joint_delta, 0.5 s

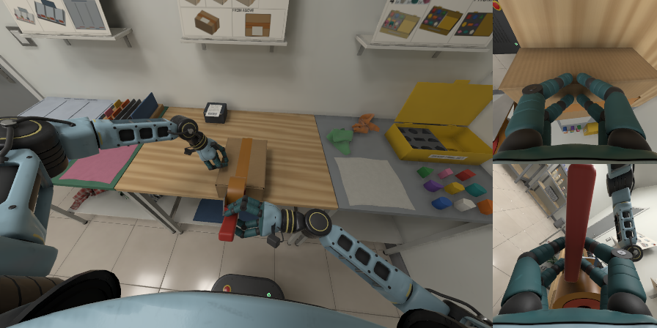R joints 2 39 -45 124 110 -35 -47, 291 67 203, 2 100 -2, 56 1 83, 15, tips 20 -16 130, 19 15 130, -19 12 130, -19 -20 131. L joints 92 45 -114 89 -72 45 36, 538 149 113, 14 -40 -91, 99 4 13, 5, tips 19 10 132, 19 -11 131, -19 -9 130, -19 11 131. Torso joints 767. Base. Head 6 52. Camera 126 8 640, 62 6 -78, 10 -100 0

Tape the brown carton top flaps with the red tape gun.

R539497502492507496570485t499523489i499465478m500469480r500541474 L497493495498494499505499t500500500i500500500m500473507r500500500 B500500500
